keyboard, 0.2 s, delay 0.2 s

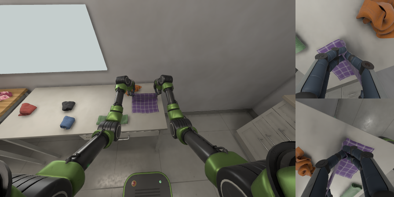R 85 681 659, -5 100 8, 51 9 -86, 0, tips 0 -4 146, 12 4 147, -12 5 148. L -140 680 645, 3 100 7, 44 -8 90, 0, tips 0 4 146, 12 -5 146, -12 -4 148. Base. Head -3 49. Camera 1600, 0 75 66, 100 0 0

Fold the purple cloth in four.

R> f4 s15 i4 j2 L> d1 f4 s14 i3 l1
